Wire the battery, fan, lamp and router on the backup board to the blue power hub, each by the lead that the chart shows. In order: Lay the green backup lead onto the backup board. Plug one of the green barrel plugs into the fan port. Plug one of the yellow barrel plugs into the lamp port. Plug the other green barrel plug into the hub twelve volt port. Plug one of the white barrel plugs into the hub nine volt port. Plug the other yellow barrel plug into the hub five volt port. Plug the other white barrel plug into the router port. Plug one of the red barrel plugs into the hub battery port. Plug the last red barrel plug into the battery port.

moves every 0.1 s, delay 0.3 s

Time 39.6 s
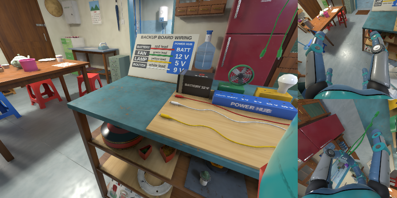C528 R628452389528579555405516525000t500495613i576500622m500505613r415500618e623461311 L381459209483550585582459540126t500573623i573500623m500427623r427500623e397492123 E456528

hold
hold
hold
hold
hold
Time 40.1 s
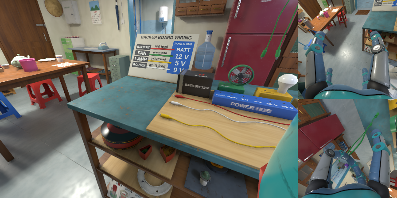C528 R628452389528579555405516525000t500495613i576500622m500505613r415500618e623461311 L381459209483550585582459540126t500573623i573500623m500427623r427500623e397492123 E456528

hold
hold
hold
hold
R500499499502501500500
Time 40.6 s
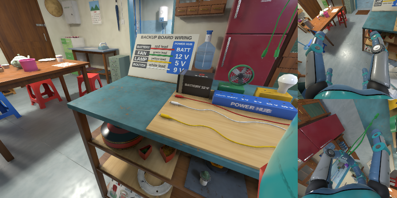C528 R628452389528579555405516525000t500495613i576500622m500505613r415500618e623461311 L381459209483550585582459540126t500573623i573500623m500427623r427500623e397492123 E456528

R500500499505501499500
R500502499509502499500
R500503498512504499500
R499504497515505498500
R499504497517504497500
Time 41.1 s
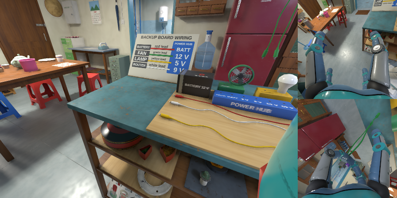C528 R628452389529577557405516527000t500495613i576500622m500505613r415500618e624463310 L381459209483550585582459540126t500573623i573500623m500427623r427500623e397492123 E456528

R499504498517504497500
R500504498514504498500
R499503499510503499500
R499501499506501500500
R500500499503500500500
